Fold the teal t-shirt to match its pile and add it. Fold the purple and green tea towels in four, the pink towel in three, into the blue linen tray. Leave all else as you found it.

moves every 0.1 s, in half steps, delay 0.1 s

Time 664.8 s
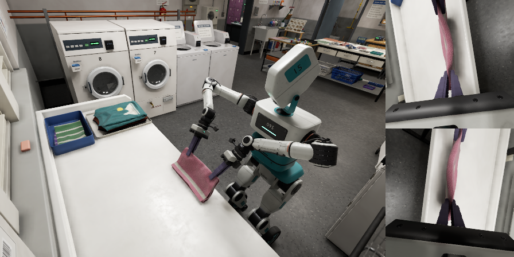C534 R506699467462576448436437455008e536634575 L536699426438576482564563545008e627618389

R482458485505500493500e501470476 L482456487505500493500
R489454490505500493500 L489456492505500493500
R496452497505500495500 L496454497505500495500
R500452500503500496500 L498452500503500496500
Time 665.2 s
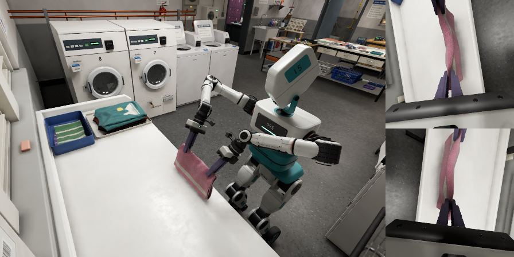C534 R502688463467581451433443452008e536629570 L531688423443581485567557548008e628616390

R500452500 L500450500
R498450500502500498500 L500450500500500498500e509480507
R500450500503500496500 L500450498503500496500e509480509
R500448500 L500448500
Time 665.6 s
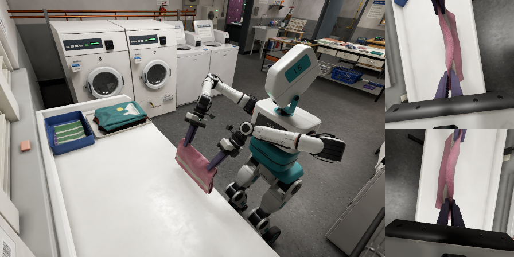C534 R501678463468582452432445451008e537625569 L531678423444582486568555548008e631612391

R500452500502500498500 L500450500
R500458500 L500460500500500498500
R500470500 L500470500
R500484500500500498500 L500484500500500498500
